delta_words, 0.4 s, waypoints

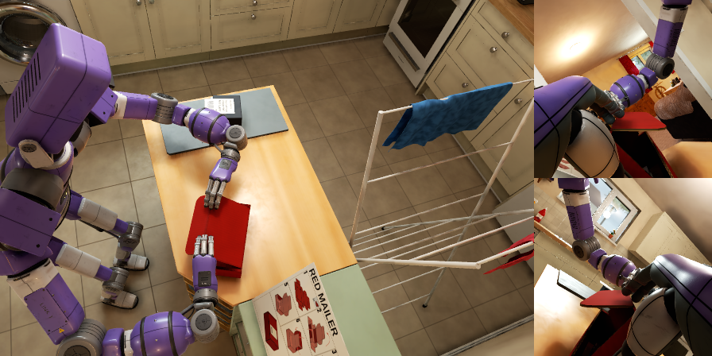R -76 1062 349, -4 72 69, -8 -69 72, 89, tips 15 -5 124, 21 99 125, 4 98 125, -13 99 122. L -59 1062 538, -16 73 -67, 21 69 70, 88, tips 15 5 124, 21 -98 125, 4 -99 126, -13 -99 122. Base. Camera 1986, 10 86 51, 99 -11 0

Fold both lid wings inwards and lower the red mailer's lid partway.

R right 10 up 59 near 13 tipnear 4 cw 5 close 1t500500500i500499500m500500501r500500500 L right 26 up 63 away 11 tipaway 4 ccw 1 tipright 1 open 1t500500500i500500500m501500499r500500500 B500500500
